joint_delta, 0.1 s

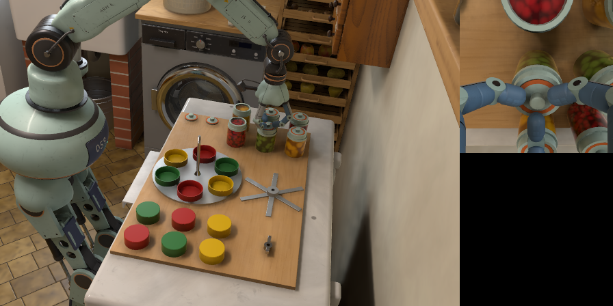R joints -11 43 82 -1 51 -48, 572 115 96, 0 1 -100, 50 87 0, 24, tips 0 -20 132, 18 10 132, -17 10 132. Torso joints 314. Base. Camera 632 -1138 885, -11 80 -59, 98 18 8

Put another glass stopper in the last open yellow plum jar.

R499494502500504501501t500500501i500500500m500500500 B500500500
